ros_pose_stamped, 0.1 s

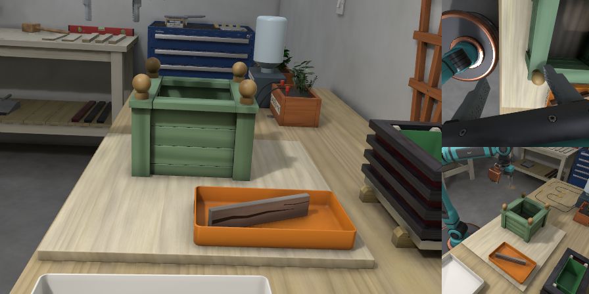R 434 169 326, 1 0 -100, 97 23 0, 80. Camera 542 -795 396, 12 94 -33, 99 -10 6
pose: {position: {x: 0.4337, y: 0.1693, z: 0.3264}, orientation: {x: 0.621, y: 0.784, z: 0.000, w: 0.004}}
gripper: {position: 0.0797}

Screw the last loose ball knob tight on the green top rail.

pose: {position: {x: 0.4281, y: 0.1748, z: 0.3299}, orientation: {x: 0.591, y: 0.807, z: -0.002, w: -0.001}}
